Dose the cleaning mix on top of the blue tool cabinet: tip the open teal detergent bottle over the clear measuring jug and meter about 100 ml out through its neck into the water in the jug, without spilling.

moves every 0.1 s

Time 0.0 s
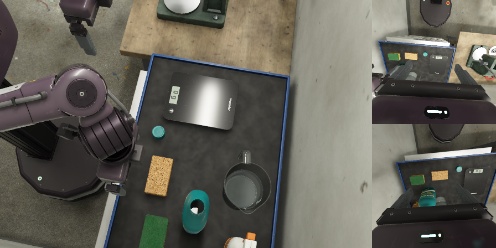C571 R471682291500600500519500598110e394610281 L459650353500600500519500598110e398597404

R499499502 L499500502
R499501501 L499502502
R499508501e503509502 L498508501e502510498
R498516502e503518502 L498516501e501518497
R498522502e503523501 L499522502e504522499
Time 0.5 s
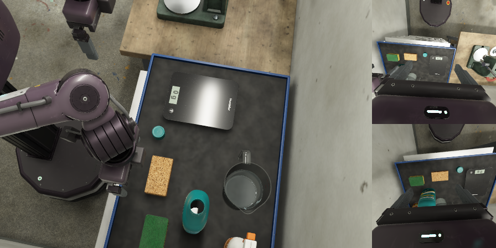C571 R471688291500600501519499598110e394614281 L458655353500600500519500598110e398600404

R499524501e504523499 L499524502e508522503
R499521501e504522500 L499522502e506521501
R499518502e503520502 L499519502e502521498
R498518502e503520502 L498519502e501521498
R498518502e503521502 L498519502e502521498
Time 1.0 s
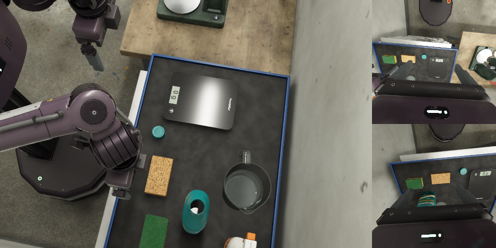C571 R471700291500600501519499598110e395626280 L458667353500600500519500598110e400611406

R499519501e503521502 L498519502e502521497
R499519501e503521503 L499519501e501521497
R499515501e503519505 L499516501e497521494
R499507502e502514506 L499508502e495516491
hold
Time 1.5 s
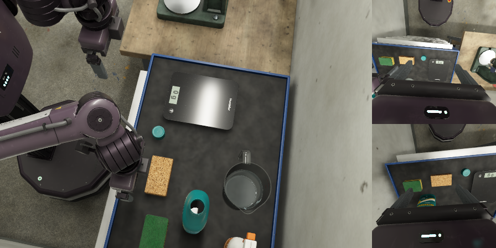C571 R471707291500600501519499598110e394635281 L459675353500600500519500598110e398622404

hold
hold
hold
R500499501
R503493503500499497500 L501502502
